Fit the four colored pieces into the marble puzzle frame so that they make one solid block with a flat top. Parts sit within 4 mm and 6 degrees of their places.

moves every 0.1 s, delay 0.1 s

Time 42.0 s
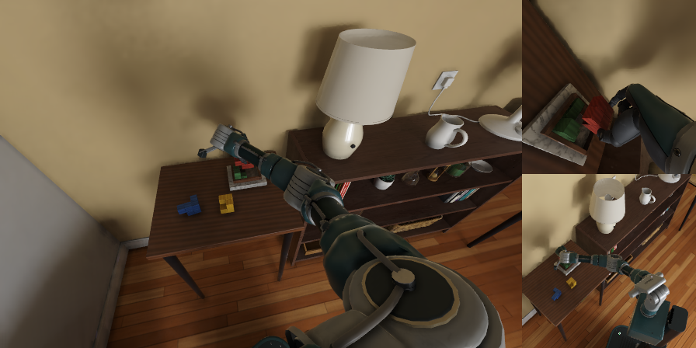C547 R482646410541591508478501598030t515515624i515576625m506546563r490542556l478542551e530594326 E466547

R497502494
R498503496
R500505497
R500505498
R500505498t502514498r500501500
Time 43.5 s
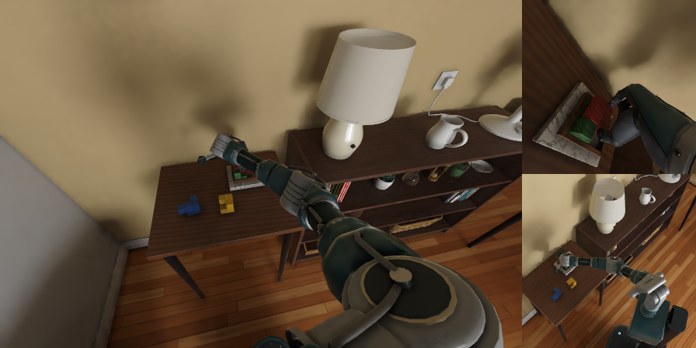C547 R481654408540592507479501598030t516515624i515576625m506546563r490543556l478542551e527597324 E466547

hold
R500500498
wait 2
Rt500510499i501491499
Rt500503500i500497500
R500499498t500499500i500501500
Rt500498500i500501500
Ri500501500
R500497499t500497500i500502500
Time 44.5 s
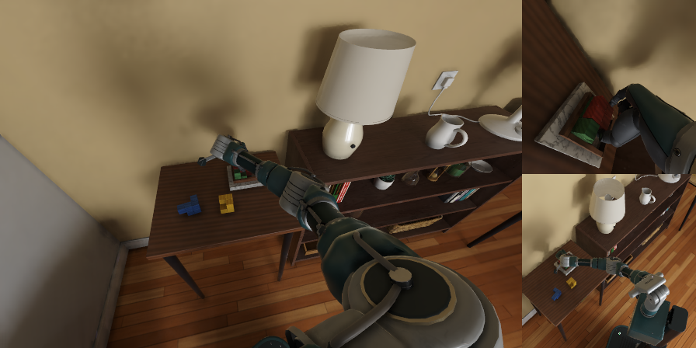C547 R480655408539592507479502598033t515514624i515579625m506546563r490543556l478542551e527597324 E466547

R500489499e502494504
R500482498500501501500i500502500
R499480495499504503500t500494500i500507500m500499505r500499502l500499504
R499485489498509506500m500499506r500498506l500499503
R497489482499516510500i500505500m500500506r500498506l501498506
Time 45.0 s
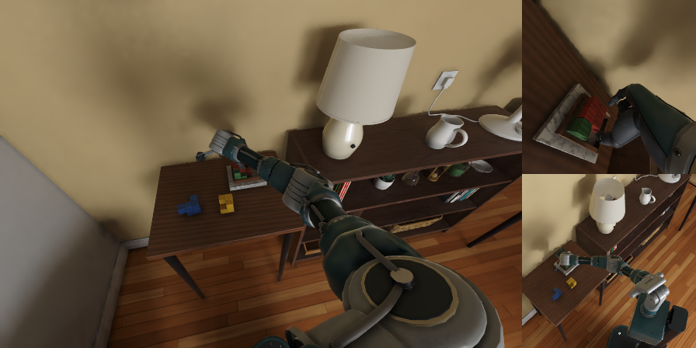C547 R480648407536593504485502599042t515508624i515586625m506544567r490541559l478541554e530595325 E466547

R497493476499522514500m500500506r500500502l500499503
R496495473500525517500m500499505r500500502l500500503
R496497472501526518500m500499504r500499503l500500502
R496498470503526517500
R496499470504526517500r500500502
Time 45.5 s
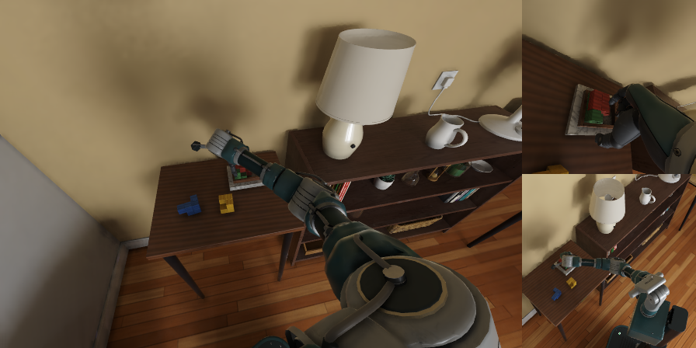C547 R477646394508600496526502597045t515506624i515588625m506544574r490540565l478540558e534603321 E466547

R496500469506526516500r500500502l501500501e507519484
R495501469507526515500e505519483
R494501469509527514500
R494502469511527514500
R494503468512526513500
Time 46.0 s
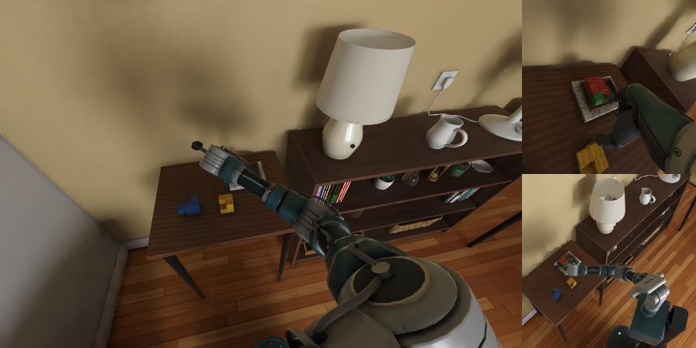C547 R474647381484598510563502578045t515506624i515588625m506544574r490540566l479539559e536611313 E466547

R494504468513526511500
R493505468514527509500
R492506467515527508500
R492507468516526506500e481515477
R493507471515524505500
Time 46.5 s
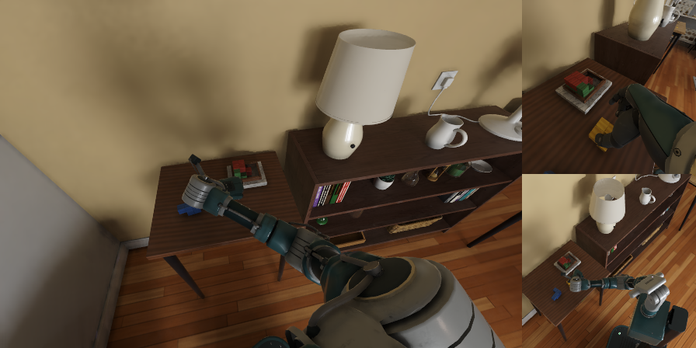C547 R471648366479588543591501542045t515506624i515588625m506544574r490540566l479539559e531622300 E466547

R494508478512519503500
R496509484508513502500
R498505492
R499502497501502500500
hold
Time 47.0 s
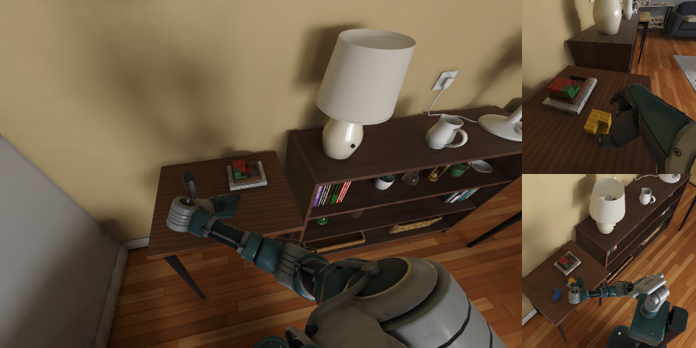C547 R469651359488579560598500519045t515506624i515588625m506544574r490540566l479539559e524626292 E466547

hold
hold
R498505505
R496510511501499500500
R495515514
R496516513t500503500i500498500
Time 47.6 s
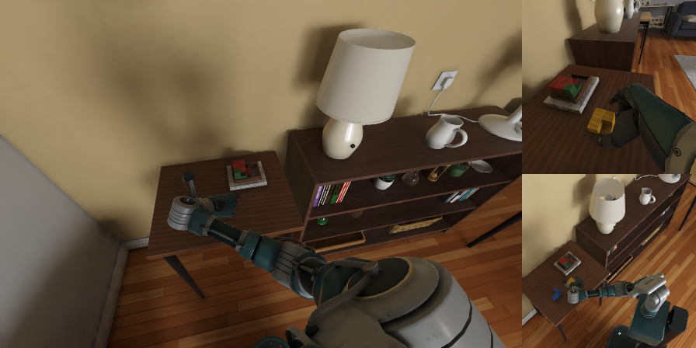C547 R468655363488579561598500520045t515506624i515588625m506544574r490540566l479539559e522625293 E466547

R498513509t500506500i500495500
R499508505
Rt500505500i500495500
R500500500t500504500i500495500
Rt500504500i500495500
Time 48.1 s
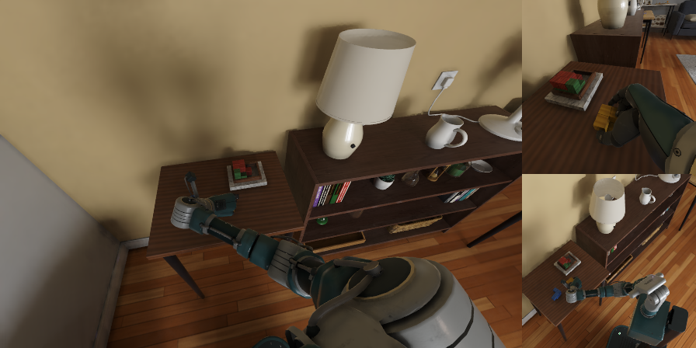C547 R467659366488579561598500520034t515513624i515581625m506544574r490540566l479539559e520625293 E466547

Rt500503500i500495500
Rt500504500i500495500
Rt501502500i501496500r500500499
Rt501508499i501492499m500500498r500501498l500500498
Rt501513499i501488498m500500497r500500497
Ri501488498m500500497r500500497l500500497
Rt501514498i502486498m500500497r500500497
Rm500500497r500500497l501500498
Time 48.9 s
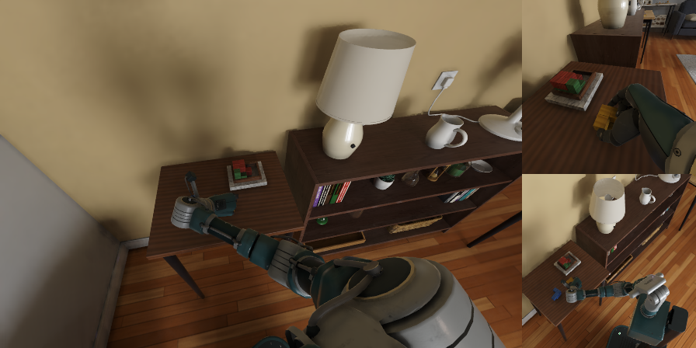C547 R467659366488579561598500520030t515516624i515577625m506544571r491540563l479540557e520625293 E466547

R500495499i501486498m500500497r500500497l501501498
R501487500500499500500
R503480504500495500500m500500497r500500497l500500498
R507478510500489500500e522496512
R510479514500485500500m500500497r499501498l500500498e531495514
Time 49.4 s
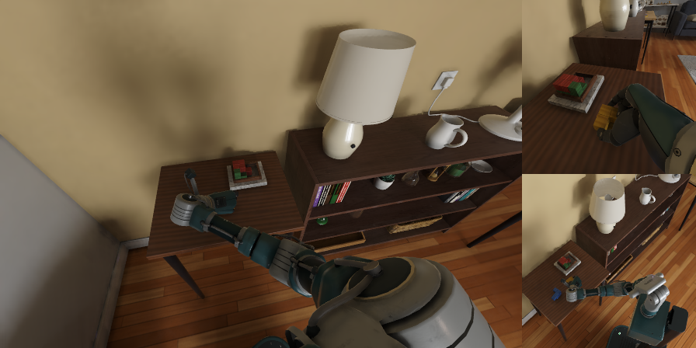C547 R468655366486579560597500522029t515516624i515577625m506544567r491540559l479540554e522625294 E466547

R512479517501482500500e536493514
R513479518501480500500m500501498r499501499
R513480519501479500500r500501499l500501499
R513481520500479500500
R512482520500480500500
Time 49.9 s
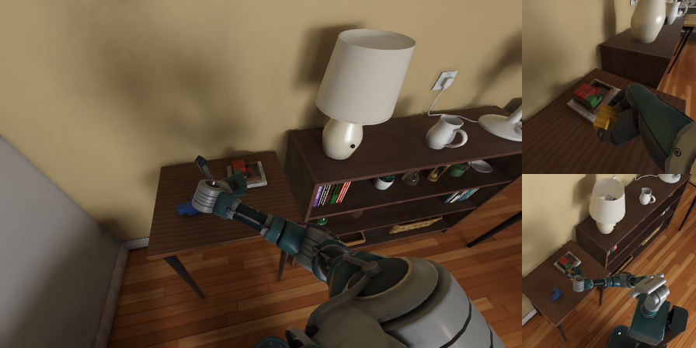C547 R473645376466578552584500554030t515516624i515577625m506545563r490541557l478541552e543620302 E466547

R512483520500480500500t500513498m500500499r500501499
R512484519501480500500
R513484520501480500500e536478512
R513485520501480500500e535476513
R513486520500480500500
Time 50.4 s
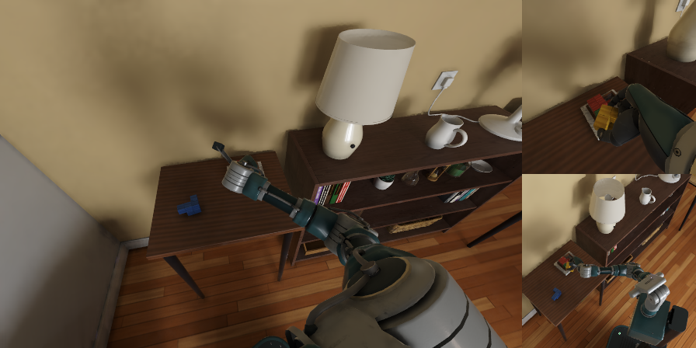C547 R479637386450579537560500580030t515516624i515577625m506545562r490542556l478541551e560611308 E466547

R512488520500479500500
R511489520500479500500
R512490520501480500500
R512492520501480500500
R512494520500480500500
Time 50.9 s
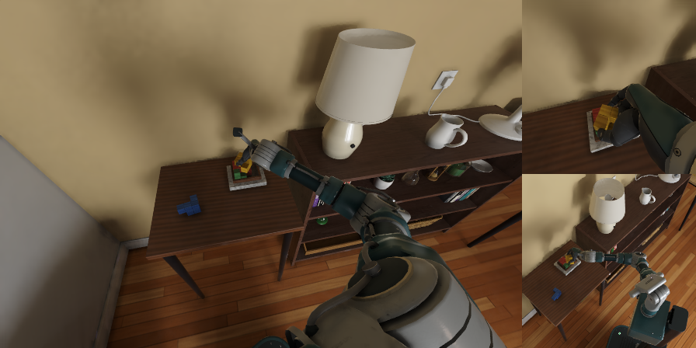C547 R484632396441579517528500596030t515516624i515577625m506545562r490542556l478541551e572598313 E466547

R511497521500480500500
R511500521500480500500
R512506521500480500500
R512513521500481500500
R509521517501483500500
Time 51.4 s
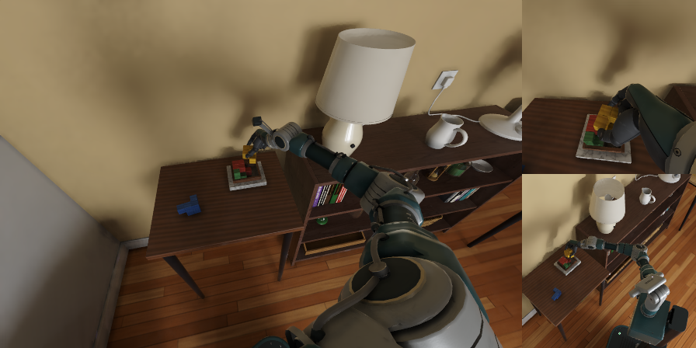C547 R489632406439579497496501600030t514516624i515577625m506545562r490542556l478541551e573590318 E466547

R505528510501488500500
R503526504501493500500
R501518500
R500508499
R500503498
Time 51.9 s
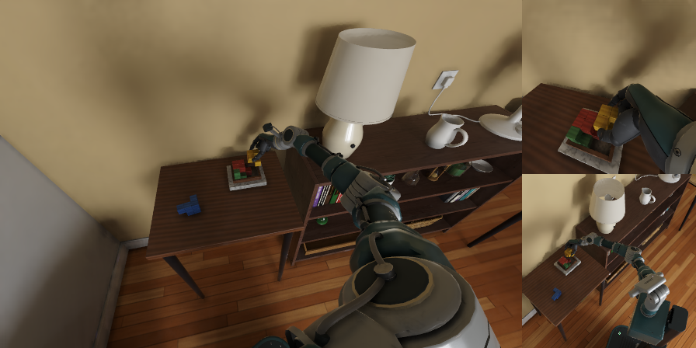C547 R492644411440578486478500597030t514516624i515577625m506545562r490542556l478541551e563594320 E466547

hold
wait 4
R499498498
hold
hold
hold
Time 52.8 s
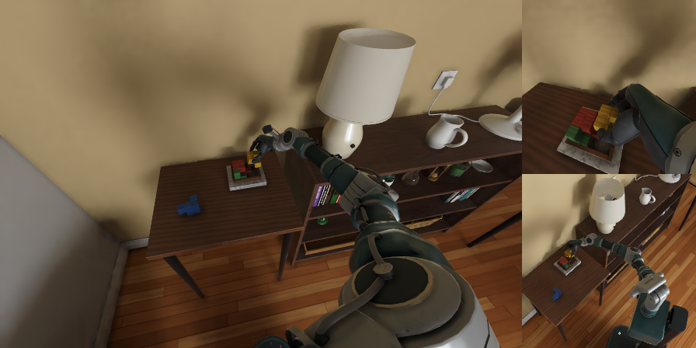C547 R492645411440579486478500598030t514516624i515577625m506545562r490542556l478541551e563594320 E466547

hold
R497500498
R495501498
R493502498500500499500
R494502498501501499500
R495502498501501499500
R497502498
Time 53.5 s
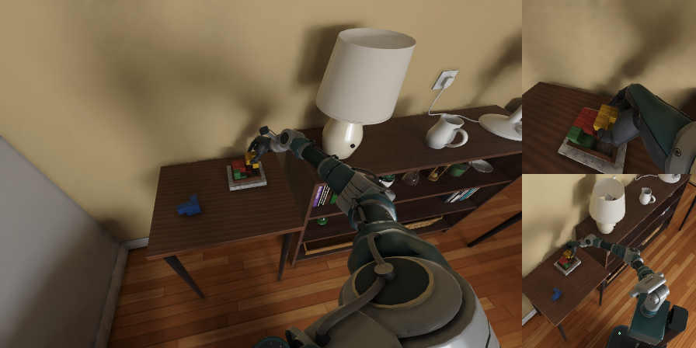C547 R489647411441579487479500598030t514516624i515577625m506545562r490542556l478541551e561595320 E466547

R498503499
R500505499
R500505498
R499504496
R498503496
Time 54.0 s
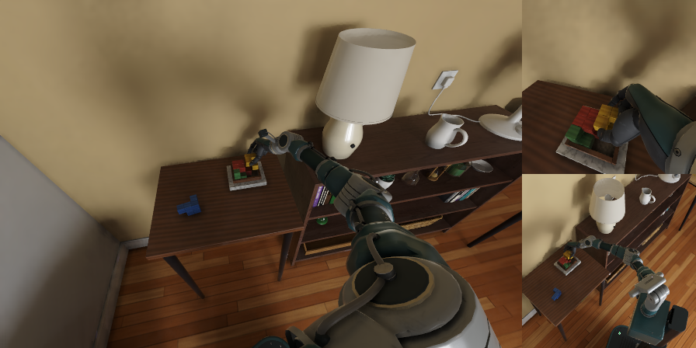C547 R489649411441579487479500598030t514516624i515577625m506545562r490542556l478541551e560596320 E466547

R498504497
R499505498
R500505498
R501505498
R500506498
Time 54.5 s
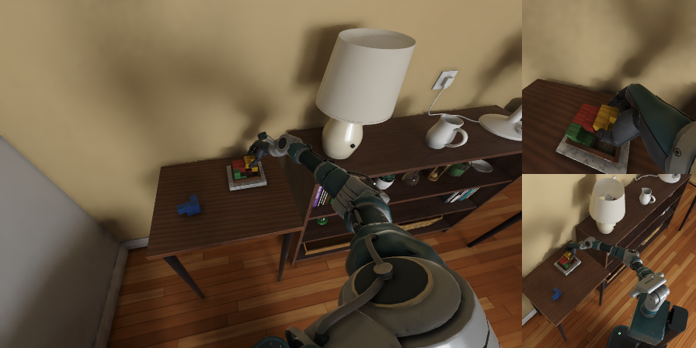C547 R489651410440579487479500598030t515515624i515576625m506545562r490542556l478541551e559597320 E466547

R500508499
R499496499
hold
hold
hold
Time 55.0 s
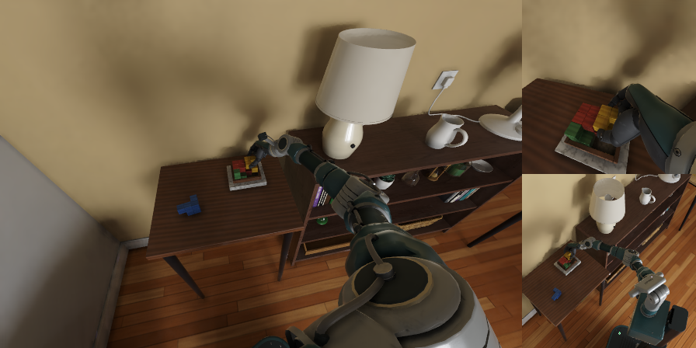C547 R489652410441579487479500598030t515515624i515576625m506545562r490542556l478541551e559597320 E466547

hold
hold
R500499499
R500502499500500499500
R499504499
R499505499499500498500
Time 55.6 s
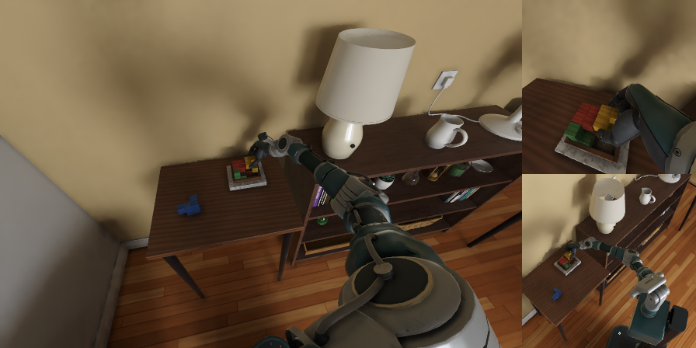C547 R489652410441580487479500598030t515515624i515576625m506545562r490542556l478541551e558597320 E466547

R499504499
R499504499
R500503498
R500501498
hold
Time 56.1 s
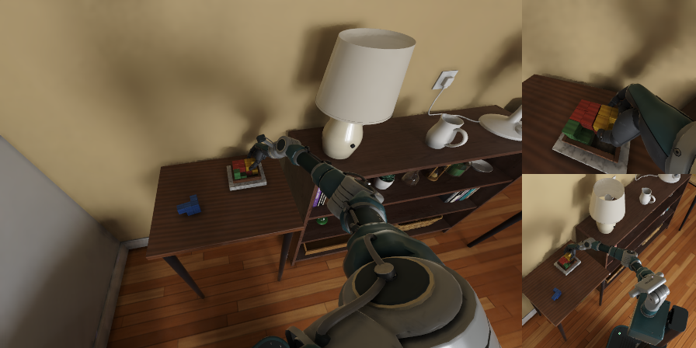C547 R489655410442580486479502598030t515515624i515576625m506545562r490542556l478541551e556598320 E466547

hold
Rt501507499i501494499
Rt499500500i500499500
R500498498t500499500i500501500
Rt500499500i500501500
Rt500498500i500502500
R500497499t500497500i500502500
R500490498t500497500i500503500
R499482497t500499500i500504500m500499504r500500503l500499502
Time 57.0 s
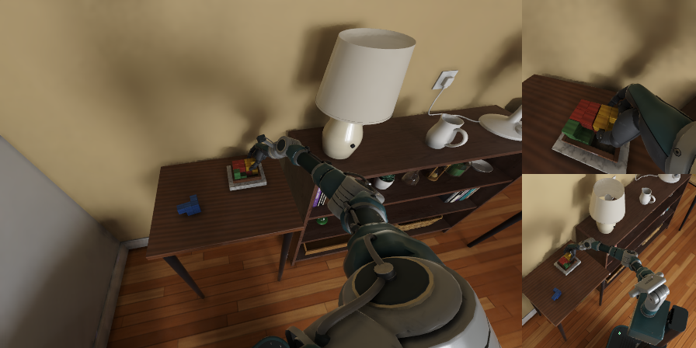C547 R489655410442580486479502598035t515512624i515579625m506545562r490542556l478541551e557598320 E466547

R494480493t500494500i500508500m500499506r500499504l500498505
R487484487500499500500t500495500m500500507r500498507
R477489477500497500500m500500506
R468493468500496501500m500500505r500500504l501500502
R462495462500496501500m500500504r500500502
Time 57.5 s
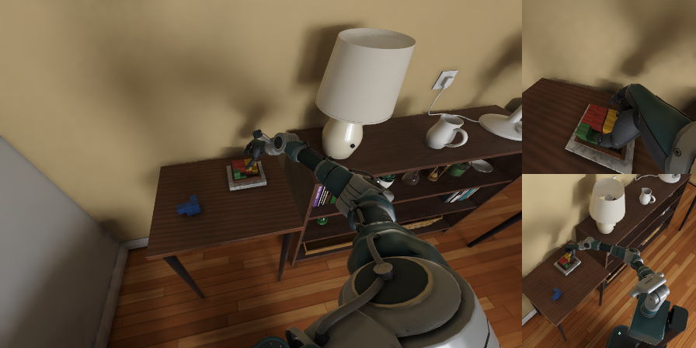C547 R484648406443581485477502597045t515506624i515588626m506544570r490540563l478539556e561596320 E466547

R459497459500496501500r500500502l500500502
R458499458500495501500m500500501l500500502e497507497
R458501459500495501500e493508497
R459502460500495501500
R459504459500496501500
